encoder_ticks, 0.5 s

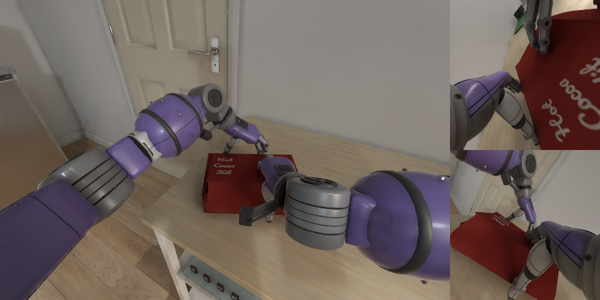R joints 109 39 -89 129 18 -84 85, 530 -40 849, 35 5 -94, 93 13 35, 96, tips 15 -19 121, 21 106 124, 4 107 126, -12 107 122. L joints 104 13 -53 53 76 -68 -60, 692 19 822, 26 3 -97, -13 99 0, 96, tips 14 13 123, 19 -95 126, 4 -106 125, -13 -107 122. Torso joints 300. Base. Camera 205 12 1197, 80 11 -60, 13 -99 0
3292,2490,1034,3517,2256,1094,3016,96,15,-19,121,21,106,124,4,107,126,-12,107,122,3230,2194,1445,2652,2917,1271,1368,96,14,13,123,19,-95,126,4,-106,125,-13,-107,122,300,0,0,2048

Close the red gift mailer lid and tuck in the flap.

3321,2478,1065,3468,2340,1115,2973,91,15,-2,126,21,105,124,3,106,126,-13,107,122,3229,2195,1444,2654,2918,1269,1365,96,16,13,123,22,-95,126,4,-106,125,-13,-106,122,300,0,0,2048
